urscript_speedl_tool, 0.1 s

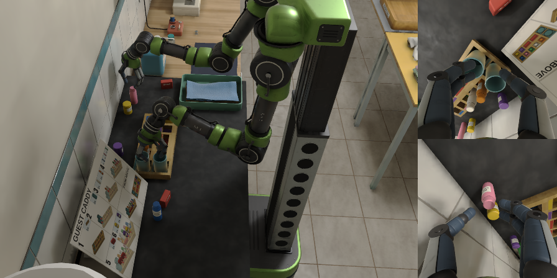R -334 1293 1516, -7 98 -16, 90 0 -44, 41, tips 0 -30 145, 12 29 147, -12 28 146. L -193 1279 1062, 3 100 -1, -86 2 -51, 41, tips 0 30 145, 12 -29 147, -12 -28 146. Base. Camera 1416, 2 74 67, 100 -2 0

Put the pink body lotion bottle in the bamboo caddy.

speedl(in_tool([0.000, 0.000, 0.000, 0.00, 0.00, 0.00]), a=5) # right
rq_move(172) # right
set_thumb([0.000, 0.000, 0.000]) # right
set_index([0.000, 0.000, 0.000]) # right
set_middle([0.000, 0.000, 0.000]) # right
speedl(in_tool([0.092, 0.039, 0.009, 0.02, 0.05, -0.66]), a=5) # left
rq_move(172) # left
set_thumb([0.000, 0.000, 0.000]) # left
set_index([0.000, 0.000, 0.000]) # left
set_middle([0.000, 0.000, 0.000]) # left
set_base([0.000, 0.000, 0.00])
